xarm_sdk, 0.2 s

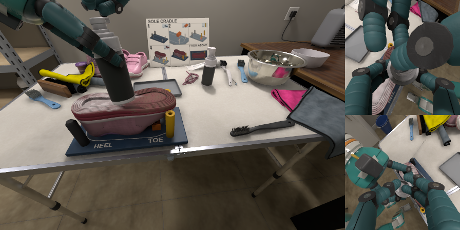R 458 76 291, 3 58 -81, 83 -47 -30, 2, tips 0 -11 145, 12 10 147, -12 5 144. L 438 72 216, 18 -66 -73, -88 -44 18, 25, tips 0 21 144, 12 -19 145, -12 -23 146. Base. Head -6 41. Camera 189 -9 294, 75 -8 -66, -10 -99 0
right.set_servo_cartesian([458.5, 75.5, 291.3, -159.7, -29.9, 50.1])
right.set_gripper_position(11)
right.move_thumb(0.0, -11.4, 145.2)
right.move_index(11.5, 9.9, 146.6)
right.move_middle(-11.5, 4.7, 143.7)
left.set_servo_cartesian([438.2, 71.6, 216.4, 166.2, -40.9, -54.1])
left.set_gripper_position(172)
left.move_thumb(0.0, 21.4, 144.3)
left.move_index(11.5, -19.3, 144.8)
left.move_middle(-11.5, -23.1, 146.1)
base.move(0.0, 0.0, 0.0)
head.move(-6.0, 41.3)

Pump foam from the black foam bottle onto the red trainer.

right.set_servo_cartesian([457.0, 75.4, 313.5, -159.6, -29.6, 50.0])
right.set_gripper_position(43)
right.move_thumb(0.0, -11.5, 145.2)
right.move_index(11.5, 10.1, 146.1)
right.move_middle(-11.5, 14.2, 148.1)
left.set_servo_cartesian([440.1, 72.6, 222.7, 166.3, -41.3, -54.1])
left.set_gripper_position(72)
left.move_thumb(0.0, 2.1, 135.9)
left.move_index(11.5, -7.3, 140.8)
left.move_middle(-11.5, -6.6, 140.8)
